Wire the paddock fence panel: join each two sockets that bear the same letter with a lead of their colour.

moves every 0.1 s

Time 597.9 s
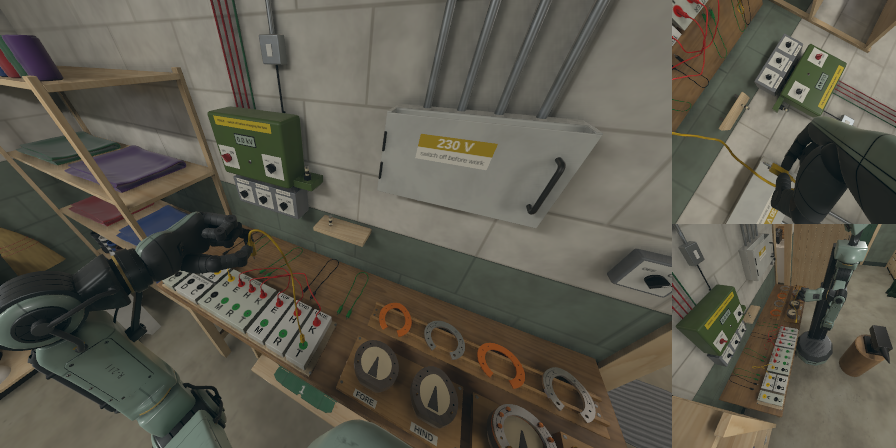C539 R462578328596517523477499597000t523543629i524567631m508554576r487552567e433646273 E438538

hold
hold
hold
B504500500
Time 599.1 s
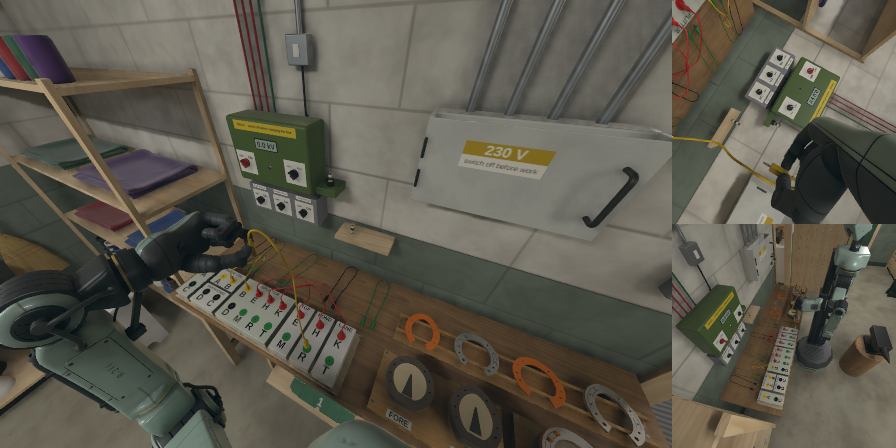C539 R462578327596517522477499597000t523543629i525567631m508554576r487552567e432646273 E438538

B558500499
B560500499
B561500498
B560500498
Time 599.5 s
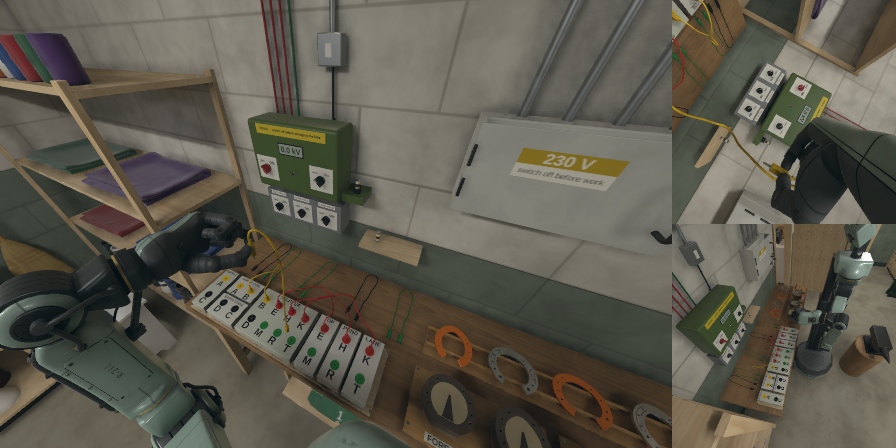C539 R462578327596517522477499597000t523543629i525567631m508554576r487552567e432646273 E438538

B558500499
B555500499
B552500499
B546500499
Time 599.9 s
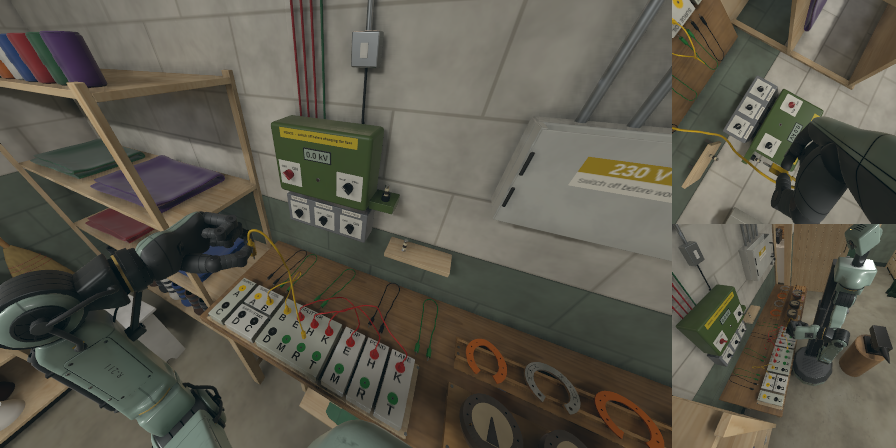C539 R462578327596517522477499597000t523543629i525567631m508554576r487552567e433646273 E438538

B540500499
B534500499
R502499499 B527500499
B518500500
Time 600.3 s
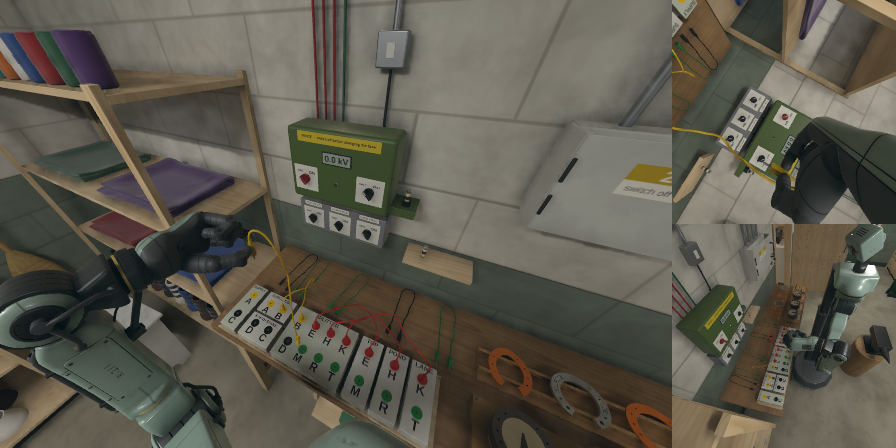C539 R462578327596517522478499597000t523543629i525567631m508554576r487552567e433646272 E438538

B510500500
hold
hold
hold
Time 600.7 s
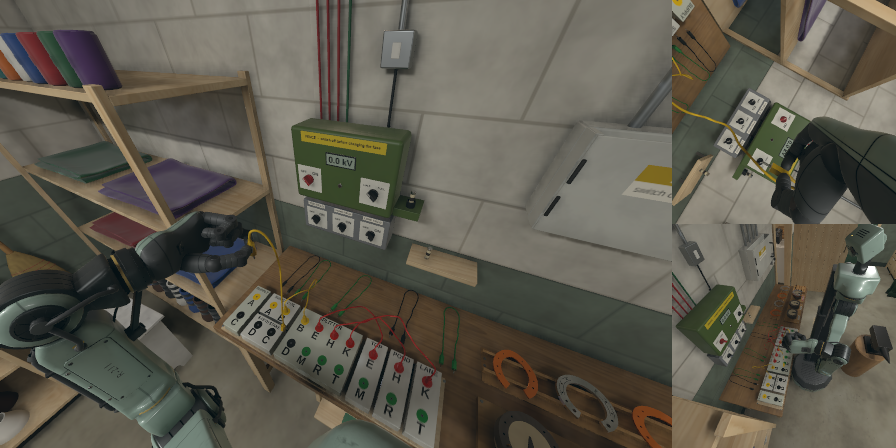C539 R462578327596517522478499597000t523543629i525567631m508554576r487552567e432646273 E438538

hold
hold
hold
hold
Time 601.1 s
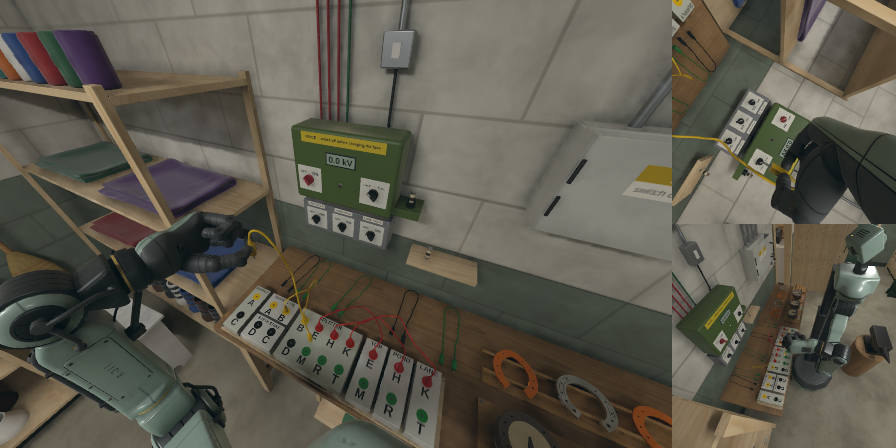C539 R462578327596517522477499597000t523543629i525567631m508554576r487552567e433646273 E438538

hold
hold
hold
hold
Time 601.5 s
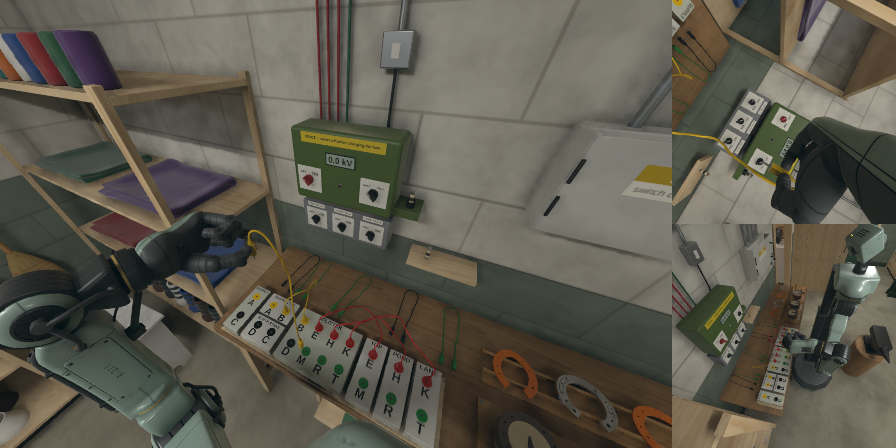C539 R462578327596517522477499597000t523543629i525567631m508554576r487552567e432646273 E438538

hold
hold
hold
hold
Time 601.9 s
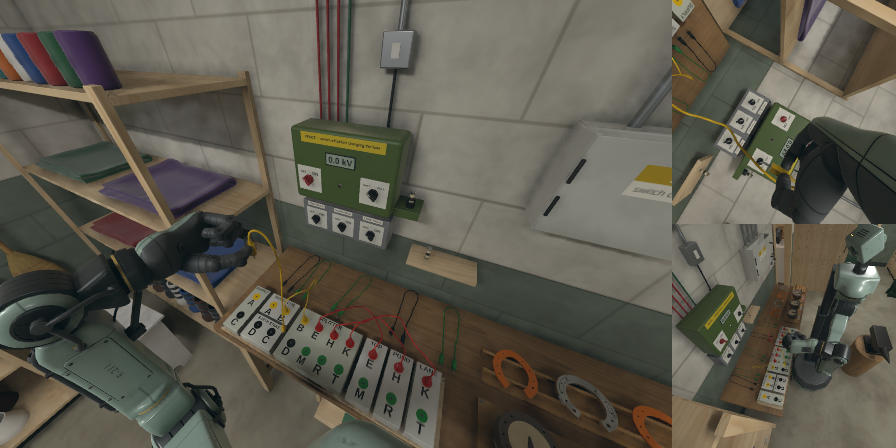C539 R462578327596517522477499597000t523543629i525567631m508554576r487552567e432646273 E438538

hold
hold
hold
hold
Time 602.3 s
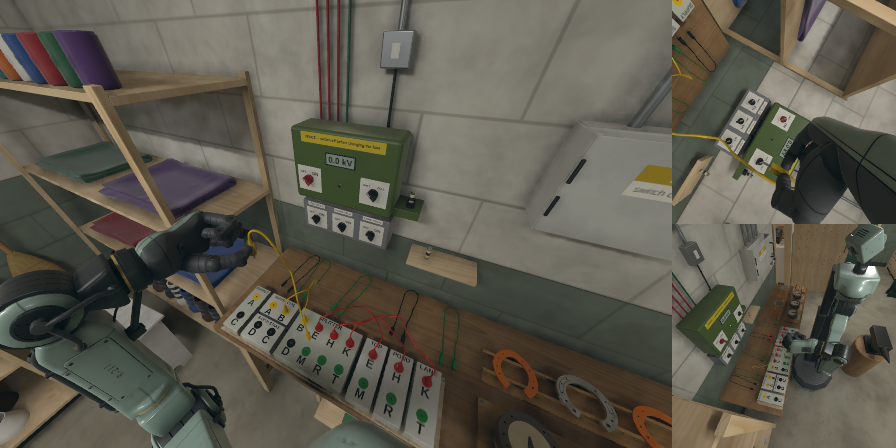C539 R462578327596517522477499597000t523543629i525567631m508554576r487552567e432646273 E438538

hold
hold
hold
hold
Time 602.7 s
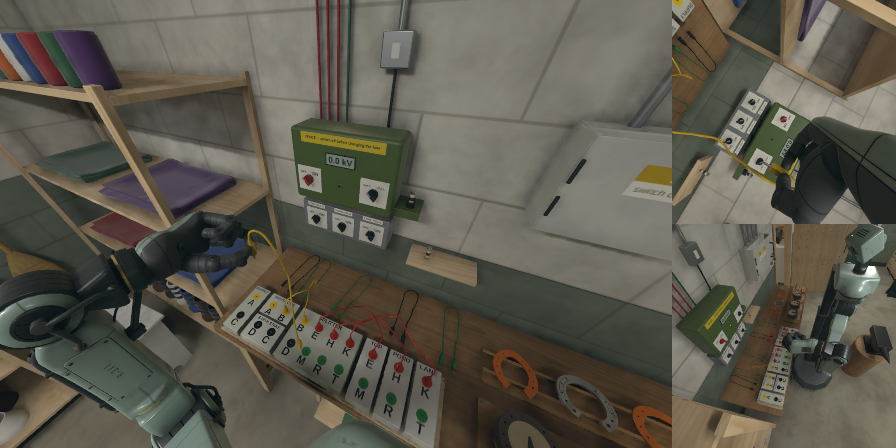C539 R462578327596517522477499597000t523543629i525567631m508554576r487552567e432646273 E438538

hold
hold
hold
hold
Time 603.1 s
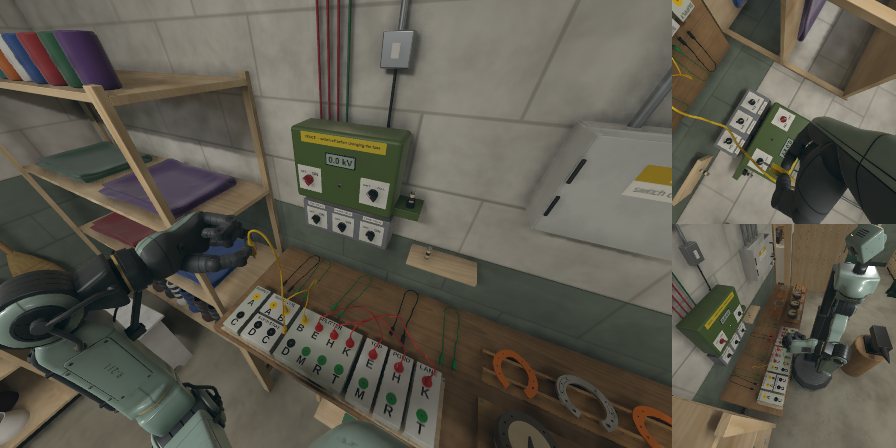C539 R462578327596517522477499597000t522543629i525567631m508554576r487552567e432646273 E438538

hold
hold
Rt503525485i506474478
hold
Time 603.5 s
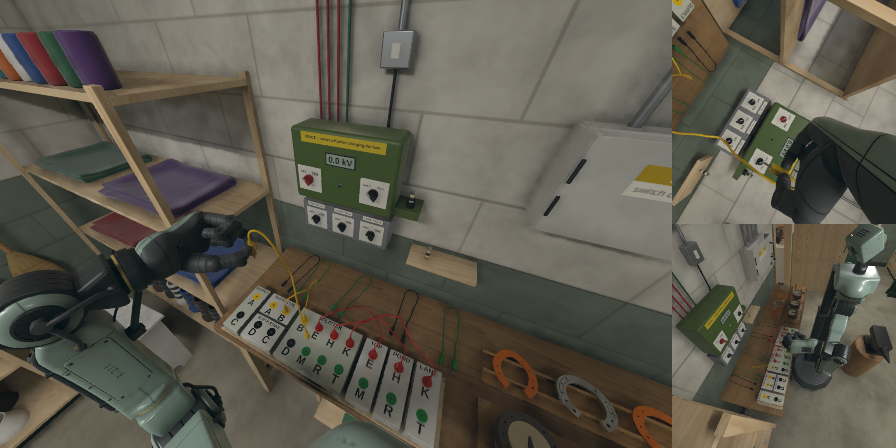C539 R462578327596517522477499597000t522543629i525567631m508554576r487552567e432646273 E438538

hold
hold
hold
hold
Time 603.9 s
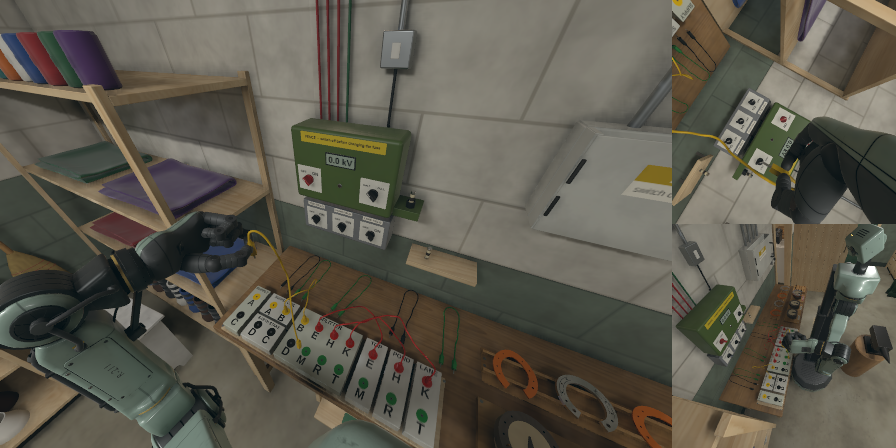C539 R462578327596517522477499597000t522542629i525567631m508554576r487552567e432646273 E438538

hold
hold
hold
hold
